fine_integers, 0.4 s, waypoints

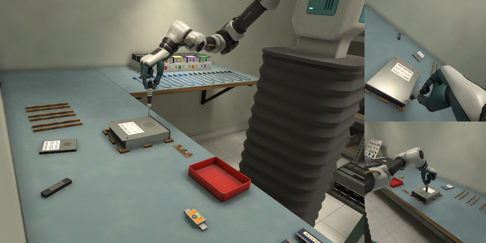R 413 -394 959, 9 1 -100, 98 -17 9, 3, tips 18 35 124, 15 62 125, 7 44 66, -9 41 58, -20 39 54. Base. Camera 978 338 1226, -66 -64 -40, -72 68 9
41345,-39377,95922,23633,19832,1150,332,1778,3454,12408,1532,6168,12542,688,4403,6577,-942,4054,5834,-2028,3859,5387,0,0,0

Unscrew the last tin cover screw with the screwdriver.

41631,-39404,95814,17052,26068,1409,0,1798,4474,12099,1704,4971,12172,679,4401,6563,-960,4078,5791,-1978,3885,5361,2,-13,0
